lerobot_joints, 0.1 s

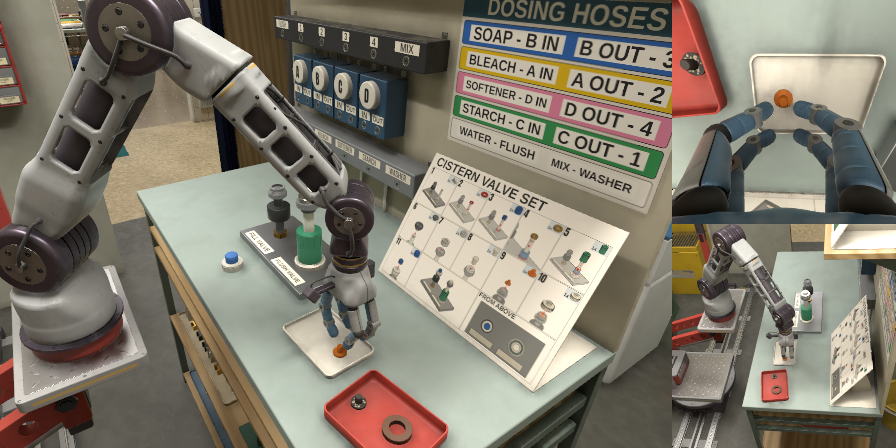R joints 37 30 109 0 41 -133, 708 -316 45, 0 0 -100, -10 100 0, 21, tips 19 -19 147, 18 18 147, -18 18 147, -18 -18 146. Torso joints 386. Camera 350 -830 621, 47 73 -49, 84 -54 0
{"j1.pos": 37.2, "j2.pos": 29.9, "j3.pos": 109.1, "j4.pos": 0.0, "j5.pos": 41.0, "j6.pos": -132.8, "grip.pos": 17, "thumb_x.pos": 18.5, "thumb_y.pos": -18.8, "thumb_z.pos": 146.7, "index_x.pos": 18.4, "index_y.pos": 18.4, "index_z.pos": 146.9, "middle_x.pos": -18.4, "middle_y.pos": 18.3, "middle_z.pos": 146.5, "ring_x.pos": -18.4, "ring_y.pos": -18.1, "ring_z.pos": 146.5, "t1.pos": 385.8}

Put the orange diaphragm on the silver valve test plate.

{"j1.pos": 37.3, "j2.pos": 31.0, "j3.pos": 109.6, "j4.pos": 0.0, "j5.pos": 39.3, "j6.pos": -132.9, "grip.pos": 11, "thumb_x.pos": 18.5, "thumb_y.pos": -14.8, "thumb_z.pos": 145.7, "index_x.pos": 18.4, "index_y.pos": 12.4, "index_z.pos": 145.0, "middle_x.pos": -18.4, "middle_y.pos": 13.3, "middle_z.pos": 145.5, "ring_x.pos": -18.4, "ring_y.pos": -13.2, "ring_z.pos": 145.5, "t1.pos": 385.8}
